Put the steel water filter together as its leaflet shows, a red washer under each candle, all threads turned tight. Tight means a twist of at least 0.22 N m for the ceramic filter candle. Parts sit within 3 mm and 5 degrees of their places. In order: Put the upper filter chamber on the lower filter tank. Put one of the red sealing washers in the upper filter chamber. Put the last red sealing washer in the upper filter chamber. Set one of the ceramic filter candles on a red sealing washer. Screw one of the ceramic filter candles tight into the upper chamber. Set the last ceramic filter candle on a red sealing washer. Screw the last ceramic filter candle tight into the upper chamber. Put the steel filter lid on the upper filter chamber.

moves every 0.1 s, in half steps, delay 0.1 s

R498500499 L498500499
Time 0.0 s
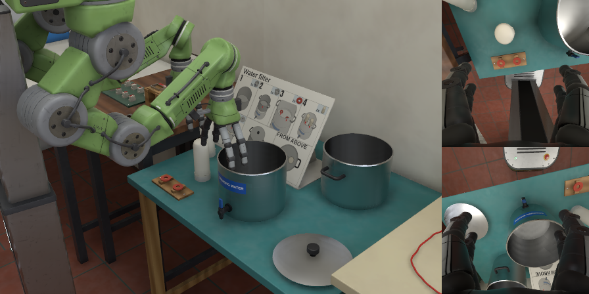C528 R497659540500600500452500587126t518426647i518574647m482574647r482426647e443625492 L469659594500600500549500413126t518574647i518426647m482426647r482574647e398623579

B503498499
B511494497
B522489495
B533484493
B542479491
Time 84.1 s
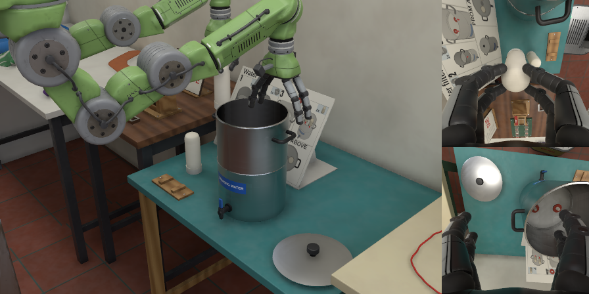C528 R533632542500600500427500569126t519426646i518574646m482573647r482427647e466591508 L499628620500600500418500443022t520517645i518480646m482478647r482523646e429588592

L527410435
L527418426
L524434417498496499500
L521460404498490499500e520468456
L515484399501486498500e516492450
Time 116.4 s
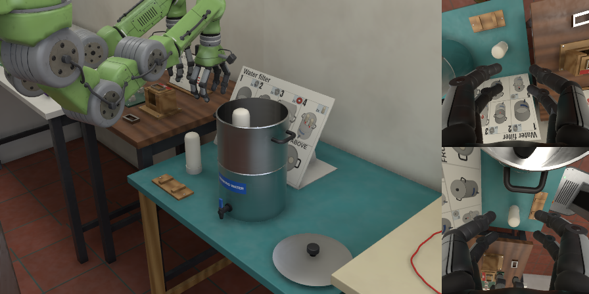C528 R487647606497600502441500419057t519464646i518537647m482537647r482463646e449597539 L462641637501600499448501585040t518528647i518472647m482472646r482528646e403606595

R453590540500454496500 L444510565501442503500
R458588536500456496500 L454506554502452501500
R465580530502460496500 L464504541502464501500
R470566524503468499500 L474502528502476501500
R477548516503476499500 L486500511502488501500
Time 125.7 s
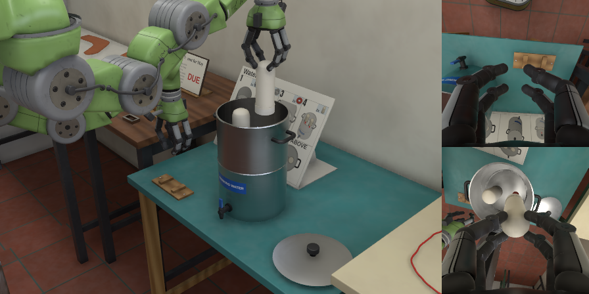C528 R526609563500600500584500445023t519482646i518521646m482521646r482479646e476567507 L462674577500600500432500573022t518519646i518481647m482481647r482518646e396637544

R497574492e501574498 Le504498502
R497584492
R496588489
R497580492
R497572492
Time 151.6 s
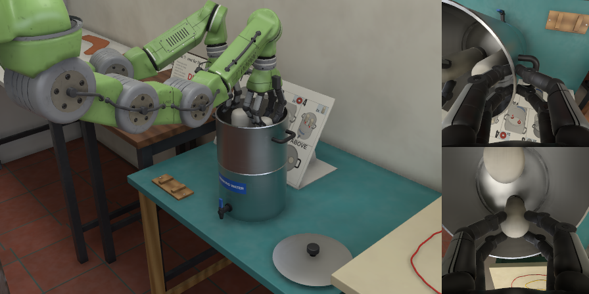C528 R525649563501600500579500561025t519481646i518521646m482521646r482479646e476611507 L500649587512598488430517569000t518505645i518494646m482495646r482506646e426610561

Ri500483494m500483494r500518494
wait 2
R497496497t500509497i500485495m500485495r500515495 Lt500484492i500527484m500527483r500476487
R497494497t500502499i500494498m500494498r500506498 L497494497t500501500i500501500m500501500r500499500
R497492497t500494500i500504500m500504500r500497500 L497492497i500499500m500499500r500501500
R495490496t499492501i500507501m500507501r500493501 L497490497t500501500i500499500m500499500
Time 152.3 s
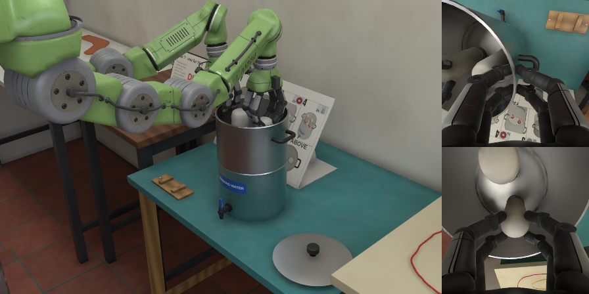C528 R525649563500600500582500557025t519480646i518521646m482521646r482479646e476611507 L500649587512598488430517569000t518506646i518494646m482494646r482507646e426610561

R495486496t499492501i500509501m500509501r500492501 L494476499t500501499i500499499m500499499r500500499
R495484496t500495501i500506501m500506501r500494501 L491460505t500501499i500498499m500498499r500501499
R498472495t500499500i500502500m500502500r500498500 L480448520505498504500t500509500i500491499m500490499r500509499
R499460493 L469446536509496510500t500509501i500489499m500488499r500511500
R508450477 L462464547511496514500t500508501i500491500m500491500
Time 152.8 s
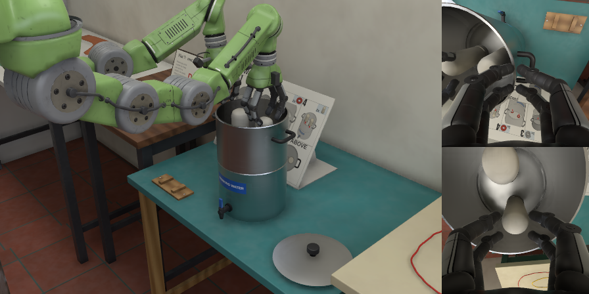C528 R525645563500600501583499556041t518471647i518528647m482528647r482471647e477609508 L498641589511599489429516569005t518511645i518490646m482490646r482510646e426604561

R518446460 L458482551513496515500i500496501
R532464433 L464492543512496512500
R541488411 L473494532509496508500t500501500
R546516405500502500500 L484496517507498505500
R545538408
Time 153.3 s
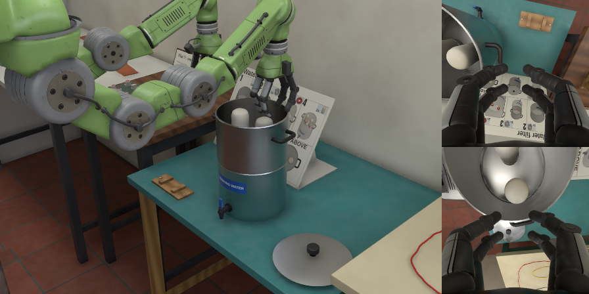C528 R532636550500600501583499556040t518472647i518528647m482528647r482472647e479602500 L488636602501600498425502566022t518518646i518481647m482481646r482519646e424597564

R538560418497504501500
R531572430
R525582439498502499500
R521588442501504498500
R518590444
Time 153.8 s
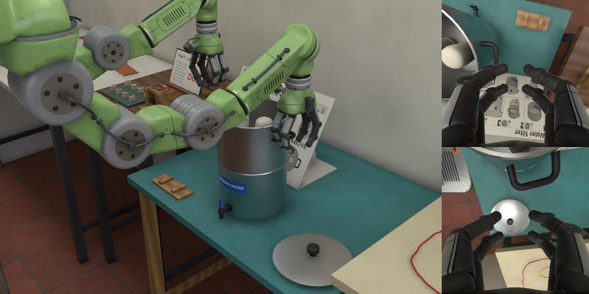C528 R543653530500600500584500554040t518472647i518528647m482528647r482472647e482616488 L488636603500600500425500566022t518519646i518481647m482481646r482519646e424596564

R516590444500502500500
R515592446500504500500
R514594449
R514592449499502497500
R511590450499502497500
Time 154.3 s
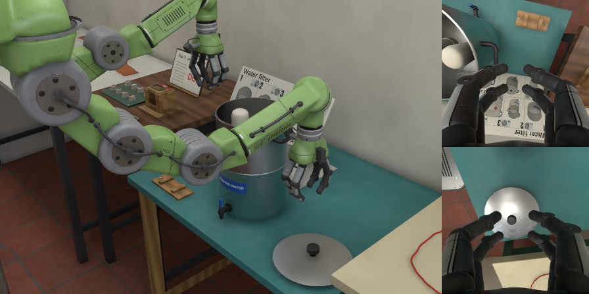C528 R548679515499600500586500552040t518472647i518528647m482528647r482472647e481630479 L488636603500600500425500566022t518519646i518481647m482481646r482519646e424596564

R510580456501502498500
R509568460
R507552470
R503538477
R501520487
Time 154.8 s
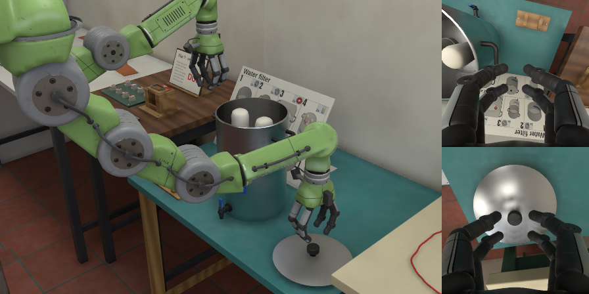C528 R551699504500600500586500550040t518472647i518528647m482528647r482472647e480636473 L488636603500600500425500566022t518519646i518481647m482481646r482519646e424596564

hold
hold
hold
R498498499500502500500
hold
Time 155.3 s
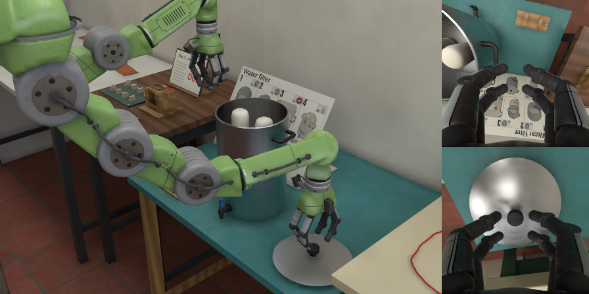C528 R552702503500600500586500550040t518472647i518528647m482528647r482472647e480636472 L488636603500600500425500566022t518519646i518481647m482481646r482519646e424596564

hold
L496500500
hold
hold
hold
R496510498t500504500i500495500m500496500r500504500
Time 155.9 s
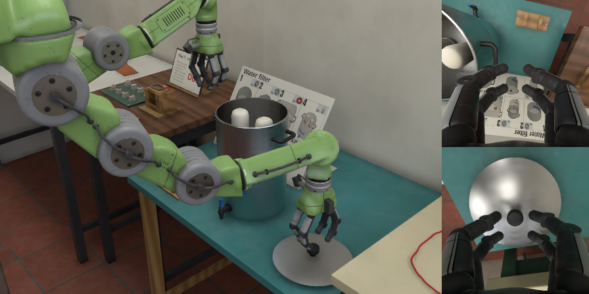C528 R552702503500600500587500550040t518472647i518528647m482528647r482472647e480636472 L488636603500600500425500566022t518519646i518481647m482481646r482519646e424597564

R496522498t500505500m500495500r500505500
R497528501498498499500t500505500i500495500m500495500r500505500
R498526499t500505500i500495500m500495500r500505500
R496522498t500505500i500495500m500495500r500505500
R498514499t500505500i500495500m500495500r500505500
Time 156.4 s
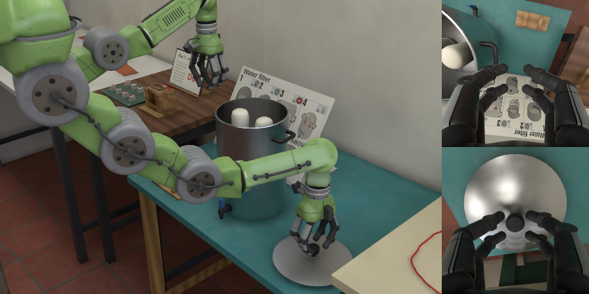C528 R552708503500600499586500550029t518478647i518523647m482523647r482477647e481636473 L488636603500600500425500566022t518519646i518481647m482481646r482519646e424597564

Rt500505500i500495500m500495500r500505500
Rt500505500i500495500m500495500r500505500
Rt500505500i500495500m500495500r500505500
Rt500505500i500495500m500495500r500505500
Rt500505500i500495500m500495500r500505500 L498498499
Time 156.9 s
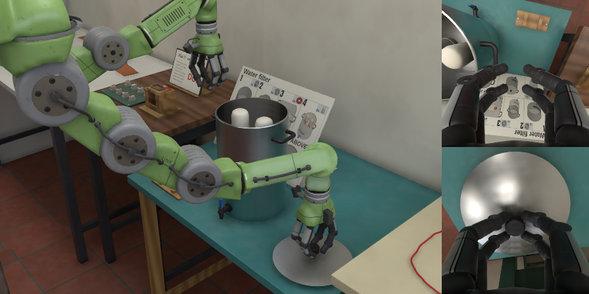C528 R552710503500600499586500550014t518486647i518515647m482516647r482484647e481636473 L488636603500600500425500566022t518519646i518481647m482481646r482519646e424597564

Rt500499500i500495500m500495500r500505500
Rt500499500i500499500m500499500r500505500
Rr500506500
Rr500507499
Rr500507499
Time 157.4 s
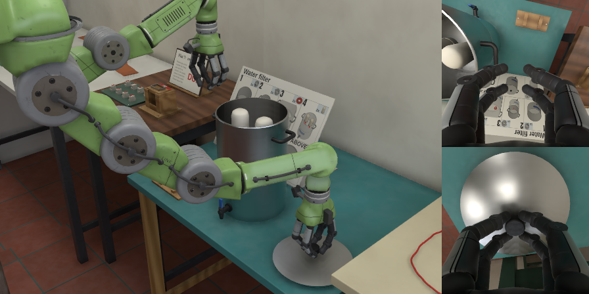C528 R552710503500600499586500550011t518486647i518513647m482513647r482489648e481636473 L488636603500600500425500566022t518519646i518481647m482481646r482519646e424596564

R496498500t500506497i500490496m500490496r500510495
Rt500512495i500481492m500482492r500517491
Rt500517492i500474487m500475488r500524486
R497498501t500513495i500479490m500482492r500519490
Rt499508496i500483492m500487494r500515492
Rt499508497r500515493
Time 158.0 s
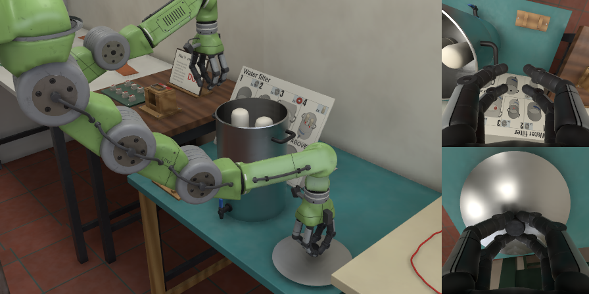C528 R552710503500600499586500550003t519491645i518510646m482506645r482493646e481636473 L488636603500600500425500566022t518519646i518481647m482481646r482519646e424596564

R496496498
R496494498
R498484499
R498468499
R496446500
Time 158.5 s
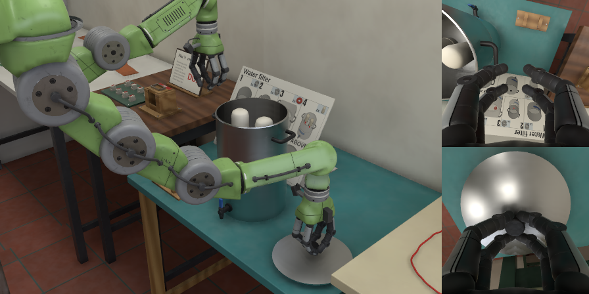C528 R552708503500600500586500551003t520491645i518510646m482506645r482493646e480636473 L488636603500600500425500566022t518519646i518481647m482481646r482519646e424596564

R494422504500498500500t499510496i500482492m500486494r500517492
R492404509500494500500t499511495i500480490m500484492r500519490
R486396516500490500500t499513494i500478489m500482491r500522489
R483396519499486502500i500476488m500481490r500523488
R484394521499484502500r500522488
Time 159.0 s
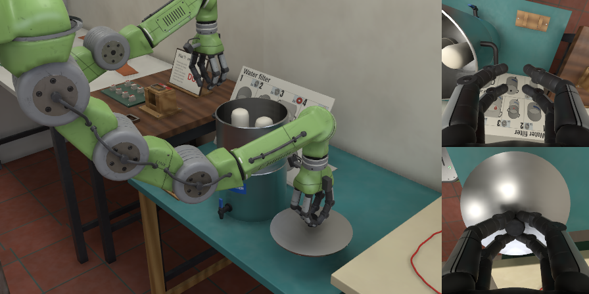C528 R550686505501600500583499555002t520492645i518510646m482506645r482494646e479636473 L488636603500600500425500566022t518519646i518481647m482481646r482519646e424596564

R485394520499482502500
R487394519499480502500
R488392517499478502500
R489390515500476500500
R487392519500476500500
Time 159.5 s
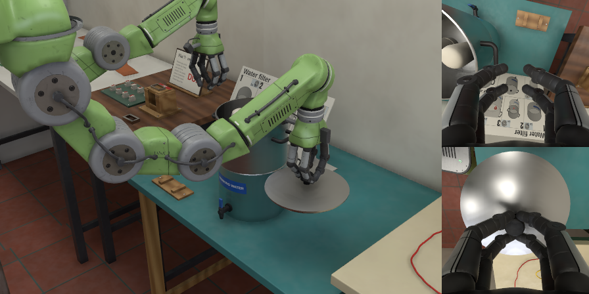C528 R547658511501600500572499569002t520492645i518509646m482506645r482494646e481625477 L488636603500600500425500566022t518519646i518481647m482481646r482519646e424596564

R487394525499474502500
R481400538499472502500
R476410550499472502500
R467426566500472500500
R459442578500472500500
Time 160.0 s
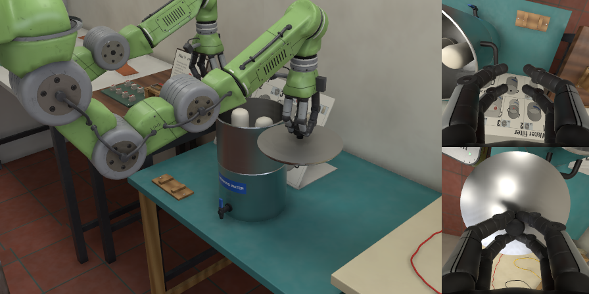C528 R542633521500600500552500585002t520492645i518509646m482506645r482494646e480600482 L488636603500600500425500566022t518519646i518481647m482481646r482519646e424596564

R450460583500474500500
R441476584500474500500
R436494581500474500500
R435504578502476501500
R437510569502478501500
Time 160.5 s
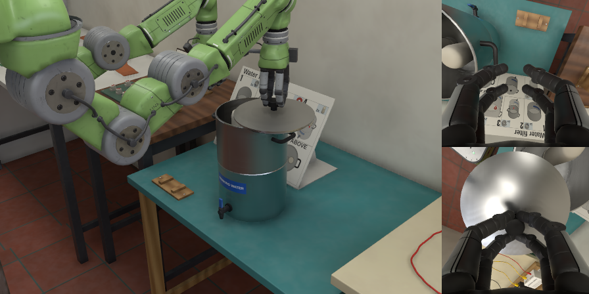C528 R528626543501600499530500595002t520492645i518509646m482506645r482494646e475591493 L488636603500600500425500566022t518519646i518481647m482481646r482519646e424596564

R445512557502480501500
R455510543500484500500
R467508529500488500500
R479504517503492499500
hold
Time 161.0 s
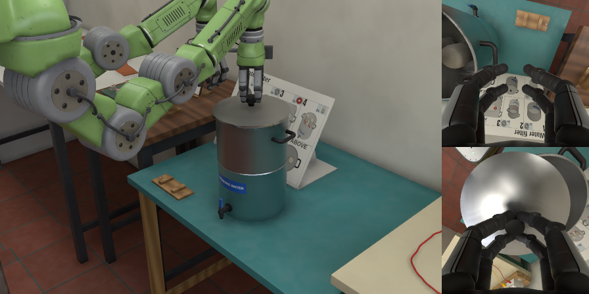C528 R516630557500600500515500599002t520492645i518509646m482506645r482494646e469594501 L488636603500600500425500566022t518519646i518481647m482481646r482519646e424596564

hold
Re499470497
R497498497
Re499470497
Re499470497
hold
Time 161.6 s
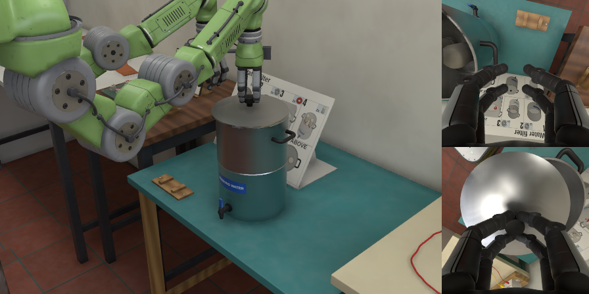C528 R515630557500600501514499599002t520492645i518509646m482506645r482494646e469595501 L488636603500600500425500566022t518519646i518481647m482481646r482519646e424596564

hold
R498498499
R499500506
R502500516e512490518
R504500526497500501500e514482523
R504500530e514478528
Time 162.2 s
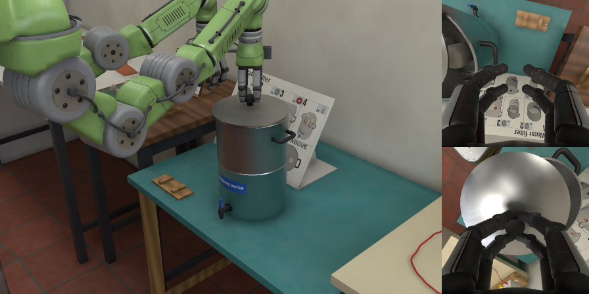C528 R516630560500600500514500599002t520492645i518509646m482506645r482494646e469595503 L488636603500600500425500566022t518519646i518481647m482481646r482519646e424596564

R504502530e513480525
R505502528e512480523
R504506526e512486523
R503506519501500498500
R500508511
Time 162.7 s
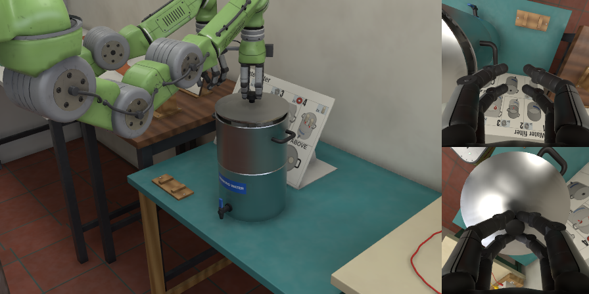C528 R518632569499600498514502599002t520492645i518509646m482506645r482494646e472589510 L488636603500600500425500566022t518519646i518481647m482481646r482519646e424596564

R498508504
R499510497
R498510495
R498510495
R497510497
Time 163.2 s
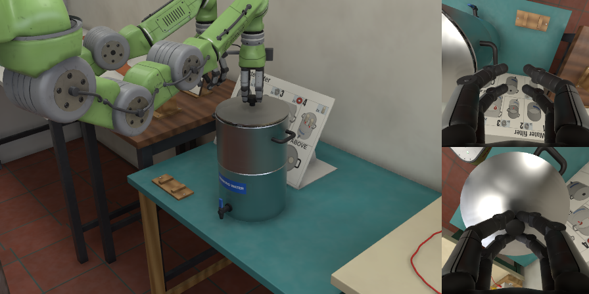C528 R518636570500600499514501599002t520492645i518510647m482506645r482494646e472591511 L488636603500600500425500566022t518519646i518481647m482481646r482519646e424596564

R498512495
hold
hold
hold
R500504496
R498498495
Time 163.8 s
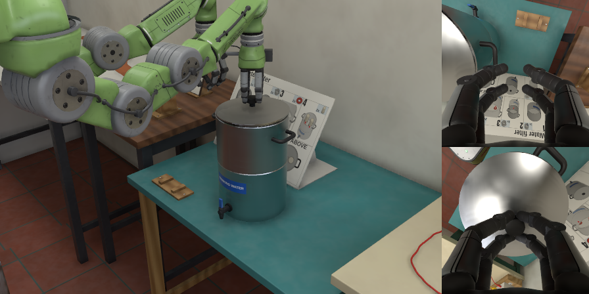C528 R518636570501600499514501599001t520492645i518510647m482506645r482494646e472592511 L487636603500600500425500566022t518519646i518481647m482481646r482519646e424596564

R498492495499500502500
R500486496
R498482495
R496482494
R496488494
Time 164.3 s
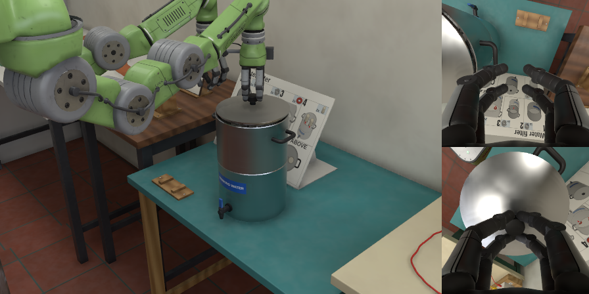C528 R518634570500600498514502599001t520492645i518510647m482506645r482494646e472590511 L488636603500600500425500566022t518519646i518481647m482481646r482519646e424596564

R497492497
hold
hold
R497498497502500501500
R496500498504500502500
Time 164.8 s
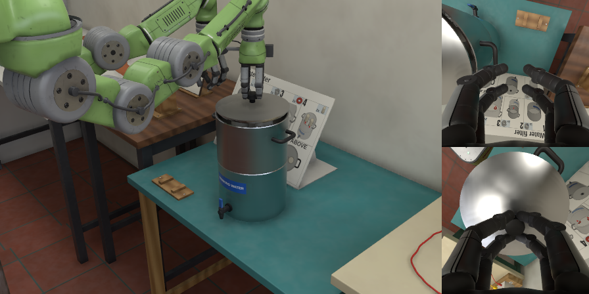C528 R518633570500600498514502599001t520492645i518510647m482506645r482494646e472589511 L488636603500600500425500566022t518519646i518481647m482481646r482519646e424596564

R497504497504500502500
R498506495
R497508497
R497510497
R497510497
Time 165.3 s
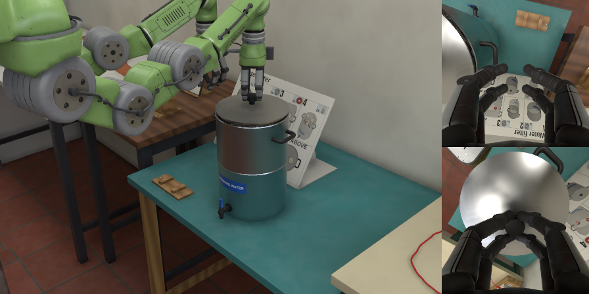C528 R518635571499600500514500599001t520492645i518509647m482506645r482494646e472591511 L488636603500600500425500566022t518519646i518481647m482481646r482519646e424596564

R497508497
R497504497
R498500495
hold
hold
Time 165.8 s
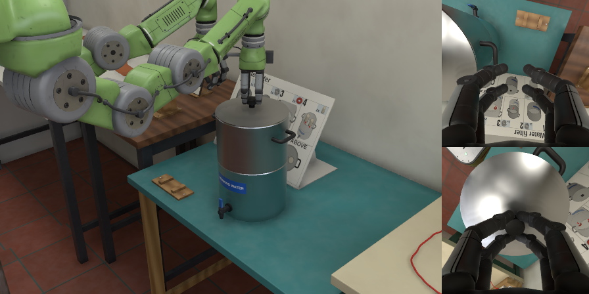C528 R518637571499600500514500599001t520492645i518509647m482506645r482494646e472593511 L488636603500600500425500566022t518519646i518481647m482481646r482519646e424596564

Rt499513494
Rt499506496i500485492m500489494r500513493
Rt499494500i500501498m500505500r500496499
Rt499486502i500512500m500516502r500485501
Rt499485502i500514500m500518502r500483501
Rt498486502i500515501m500517502r500482502
R497500497t499494500i500507500m500507500r500490500
Rt499499500i500502500r500498500
